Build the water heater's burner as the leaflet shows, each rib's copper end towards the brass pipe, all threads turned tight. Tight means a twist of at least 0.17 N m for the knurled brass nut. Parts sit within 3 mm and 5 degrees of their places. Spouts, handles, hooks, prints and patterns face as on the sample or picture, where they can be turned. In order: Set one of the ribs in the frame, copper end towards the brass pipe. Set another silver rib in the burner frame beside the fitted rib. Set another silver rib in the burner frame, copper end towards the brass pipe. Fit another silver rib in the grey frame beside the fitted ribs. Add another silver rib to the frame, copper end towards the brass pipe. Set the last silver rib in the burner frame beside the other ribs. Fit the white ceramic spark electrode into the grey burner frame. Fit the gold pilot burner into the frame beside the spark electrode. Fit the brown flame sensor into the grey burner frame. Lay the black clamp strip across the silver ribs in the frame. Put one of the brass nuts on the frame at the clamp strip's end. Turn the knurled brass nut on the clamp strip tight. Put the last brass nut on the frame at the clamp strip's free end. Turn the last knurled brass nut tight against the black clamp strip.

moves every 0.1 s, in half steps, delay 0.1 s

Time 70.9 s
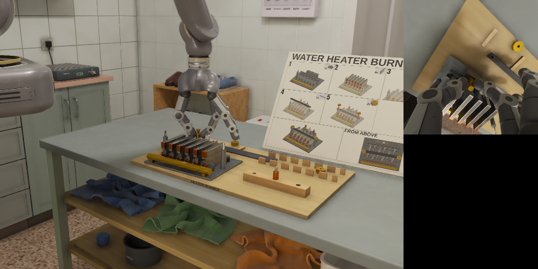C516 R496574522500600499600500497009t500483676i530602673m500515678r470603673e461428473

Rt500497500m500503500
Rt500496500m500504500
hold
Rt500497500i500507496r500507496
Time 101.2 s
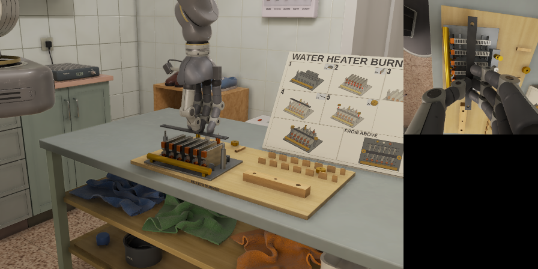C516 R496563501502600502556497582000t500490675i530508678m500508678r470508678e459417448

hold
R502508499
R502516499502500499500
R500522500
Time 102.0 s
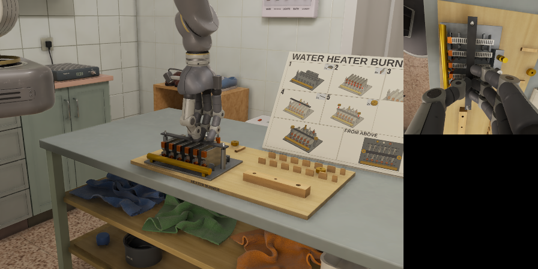C516 R497570501502600503556496582000t500490675i530508678m500508678r470508678e462421451

hold
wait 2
Rt500518490i500491495m500489495r500490495
Rt500507496i500499498m500498498r500499498
Rt500494499i500508499m500507499r500508499
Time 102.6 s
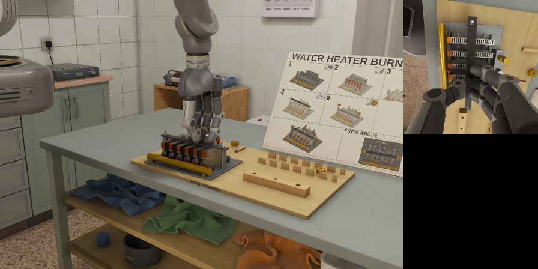C516 R497570501503600503556496582000t500490675i530508678m500509678r470508678e463421451

Rt500489500i500511500m500510500r500511500
R500500500t500489501r500511501
Rr500506501
hold
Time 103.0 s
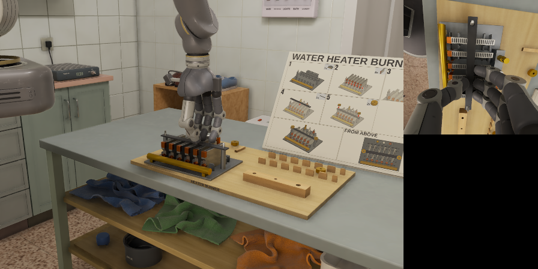C516 R497570501502600503556496582013t500481675i530518678m500518678r470518678e463421451

hold
hold
hold
R500492500
R500480500
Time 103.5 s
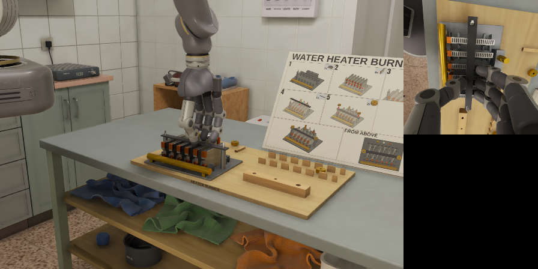C516 R497570501502600503556496582016t500479676i530519678m500519678r470519678e462421451

R504466500500496500500
R512458497497490502500
R523464495495486503500
R530482495496482505500
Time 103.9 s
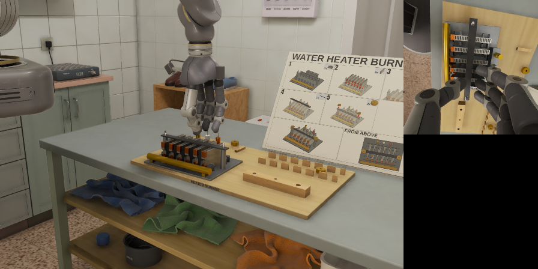C516 R499562500501600501551498586016t500479676i530519678m500519678r470519678e460418447

R527494497498486504500
R512498497498494501500
hold
hold
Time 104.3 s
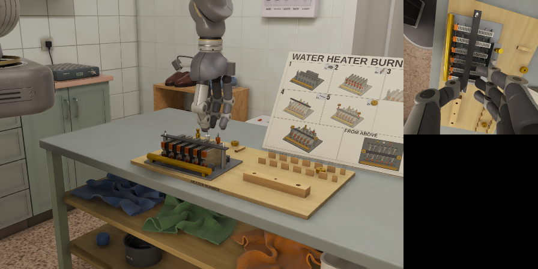C516 R503561500500600500545500589016t500479676i530519678m500519678r470519678e462419446

hold
Rt500496502i500505502m500503501r500505502
R500500500t500479507i500524506m500520506r500522505
Rt500459507i500571500m500546506r500571499
